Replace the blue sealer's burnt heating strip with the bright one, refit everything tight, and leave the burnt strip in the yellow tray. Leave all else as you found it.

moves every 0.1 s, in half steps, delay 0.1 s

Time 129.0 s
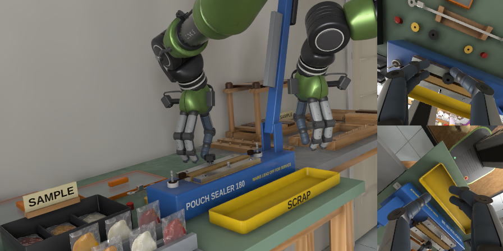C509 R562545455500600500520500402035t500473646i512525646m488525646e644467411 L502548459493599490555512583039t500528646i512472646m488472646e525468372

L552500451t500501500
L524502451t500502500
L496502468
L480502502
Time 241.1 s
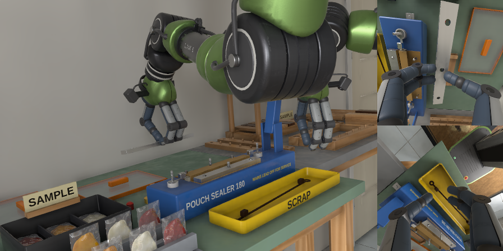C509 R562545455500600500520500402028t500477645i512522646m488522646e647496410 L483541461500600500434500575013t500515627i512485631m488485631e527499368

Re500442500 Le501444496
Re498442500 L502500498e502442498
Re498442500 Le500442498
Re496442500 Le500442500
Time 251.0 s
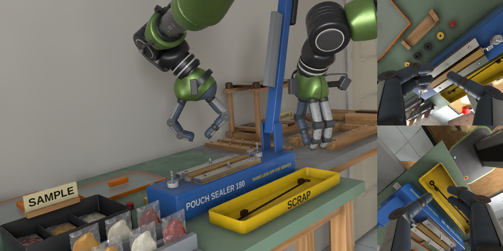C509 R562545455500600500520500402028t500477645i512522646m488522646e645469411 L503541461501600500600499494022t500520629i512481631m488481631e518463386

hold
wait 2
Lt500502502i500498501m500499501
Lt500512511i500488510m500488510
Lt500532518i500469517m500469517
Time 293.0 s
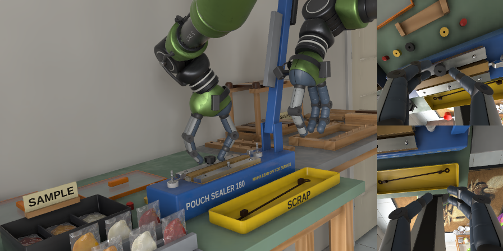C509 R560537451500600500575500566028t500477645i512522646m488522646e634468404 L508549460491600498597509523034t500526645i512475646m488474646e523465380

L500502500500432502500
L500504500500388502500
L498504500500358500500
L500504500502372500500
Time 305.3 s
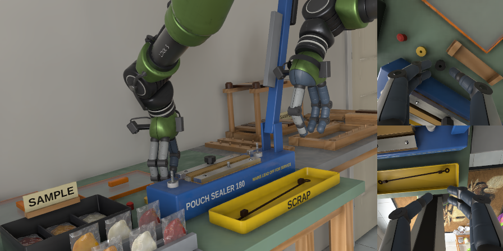C509 R560537451500600500575500566028t500477645i512522646m488522646e634468404 L484560461497600491531510594034t500526646i512475647m488475646e516462382

L500532498
L500538498
L500534498
hold
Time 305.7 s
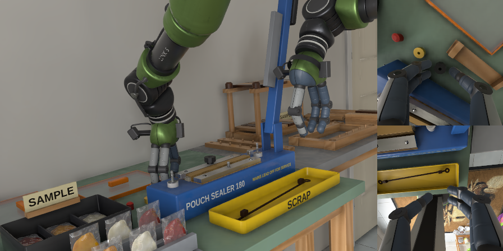C509 R560537451500600500575500566028t500477645i512522646m488522646e634468404 L484564460497600491531510594034t500526646i512475647m488475646e515461384

hold
hold
Lt500501500
hold
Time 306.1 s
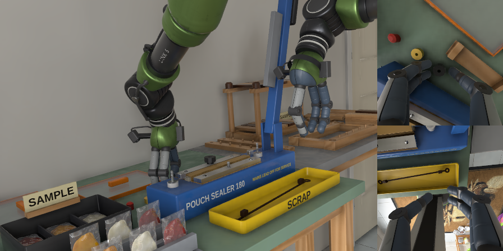C509 R560537451500600500575500566028t500477645i512522646m488522646e634468404 L484565461497600491531509594034t500526646i512475647m488475646e514460386

hold
Lt500496500i500506500m500505500
hold
Lt500496500
Lt500496500i500506500m500505500
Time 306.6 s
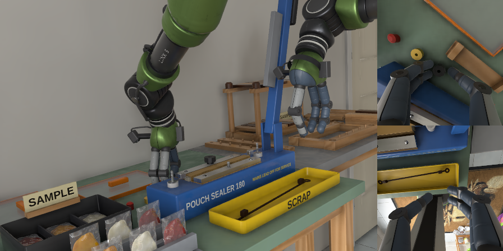C509 R560537452500600500575500566028t500477645i512522646m488522646e634469404 L484565461497600491531509594027t500523645i512480647m488479646e514460386

Lt500496500i500506500m500505500
Lt500496500i500506500
Lt500496500i500506499m500505500
Lt500496500i500506499m500505500
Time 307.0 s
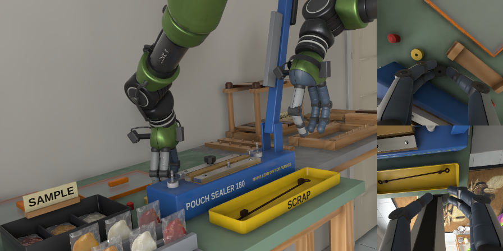C509 R560537451500600500575500566028t500477645i512522646m488522646e634469404 L484566461497600491531509595019t500520645i512485647m488483647e514460386

Lt500501500i500501500m500505500
Lt500497499i500503499m500502499
Lt500491497i500507497m500505497
Lt500485495i500511496m500509496
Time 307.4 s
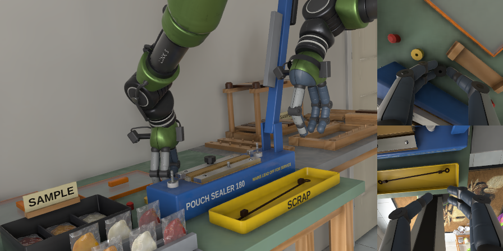C509 R560537451500600500575500566028t500477645i512522646m488522646e634468404 L484566461497600491531509594017t500520645i512487647m488486647e514460386

L502492498t500485494i500511495m500510496
L502468498i500512495
L500434500t500487495
L500400498m500511496
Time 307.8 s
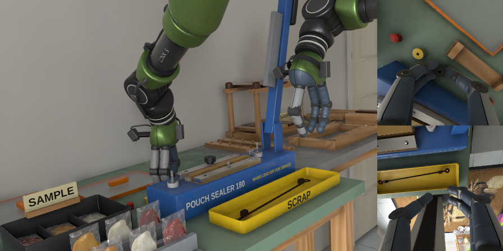C509 R560537452500600500575500566028t500477645i512522646m488522646e634469404 L484563461497600491531510594014t500517644i512488646m488486646e514461385

L515382492500504500500
L544384483500510500500
L581410472500518500500
L616444462500524500500
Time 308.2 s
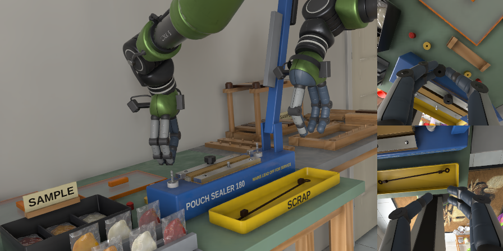C509 R560537451500600500575500566028t500477645i512522646m488522646e634468404 L487546460496600492534509594014t500517644i512488646m488486646e520466375

L638474455498530498500
L645492452498532498500
L628508456500530498500
L597528466500522500500
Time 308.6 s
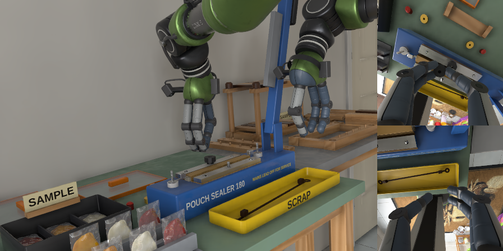C509 R560537451500600500575500566028t500477645i512522646m488522646e634469404 L507541453495600492548510587014t500517644i512488646m488486646e529470364

L562534476500514500500
L531528488
hold
hold
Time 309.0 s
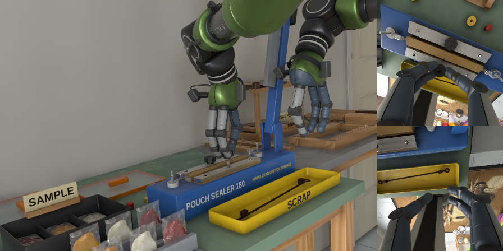C509 R560537451500600500575500566028t500477645i512522646m488522646e634469404 L517545450494600492554510583014t500517644i512488646m488486646e532471358

hold
L502502498
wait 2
L500506498
L500510498
L500510498
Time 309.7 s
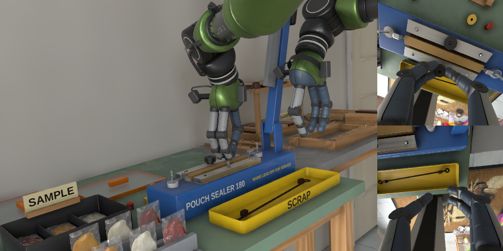C509 R560537451500600500575500566028t500477645i512522646m488522646e634469404 L517546450494600492555510583014t500517644i512488646m488486646e532471358

L500510500
L500510500
L500510500
hold
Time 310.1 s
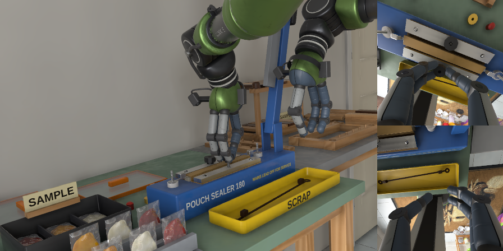C509 R560537451500600500575500566028t500477645i512522646m488522646e634469404 L517547450494600492555510583014t500517644i512488646m488486646e532471359

L502506498
hold
hold
hold
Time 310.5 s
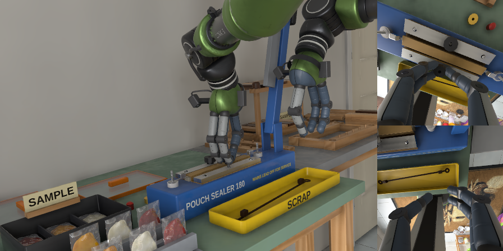C509 R560537451500600500575500566028t500477645i512522646m488522646e634469404 L517548450494600492555510583014t500517644i512488646m488486646e532471359

hold
hold
L500504498
L500506498
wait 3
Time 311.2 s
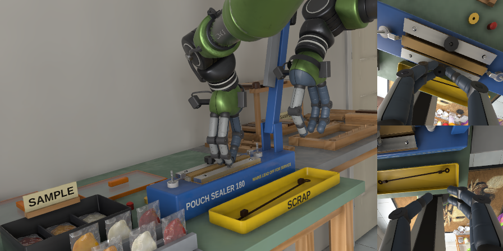C509 R560537451500600500575500566028t500477645i512522646m488522646e634469404 L517548450494600492555510583014t500517644i512488646m488486646e532471359

L502502500
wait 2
Lt500491497i500510496m500508497
Lt500497499i500503499m500503499
Lt500501500i500499500m500499500
Lt500502500i500498500m500498500
Lt500503500i500497500m500497500
Lt500504500i500496500m500496500
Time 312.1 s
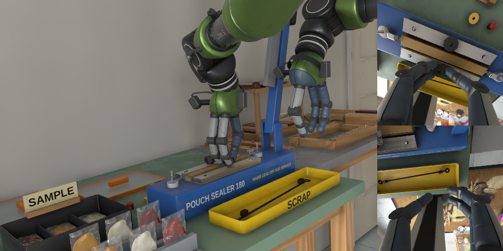C509 R560537451500600500575500566028t500477645i512522646m488522646e634469404 L517549450494600492555510583018t500519645i512485647m488483646e532471359

Lt500510501i500485500m500488500
Lt500508501
Li500490500m500492500
Li500497500m500497500
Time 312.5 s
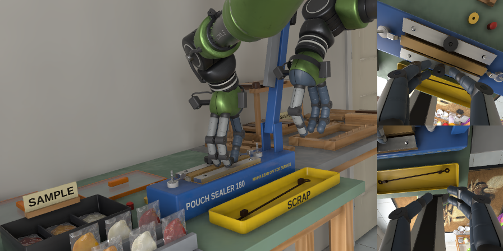C509 R560537452500600500575500566028t500477645i512522646m488522646e634469404 L517549450494600492555510583037t500527645i512473647m488473647e532471359

Lt500501500
Lt500501500
L498500498
L492496501
L484494504
L474494505498500500500
L466496504
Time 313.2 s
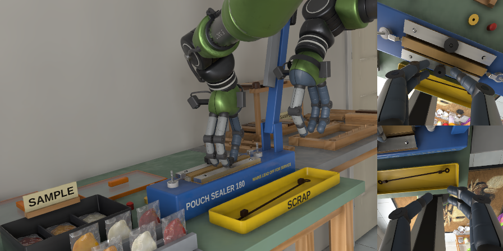C509 R560537451500600500575500566028t500477645i512522646m488522646e634469404 L516548450494600492555510583040t500529646i512472647m488472647e531470359

L463498496496500502500
L466500486
L481500476
L501500474
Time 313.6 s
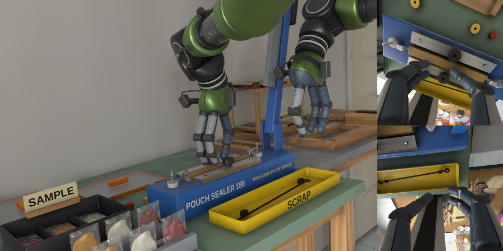C509 R560537452500600500575500566028t500477645i512522646m488522646e634469404 L511547450494599490555511583040t500529646i512472647m488472647e530470361

L524500479
L538502485
L543504477
L540504463
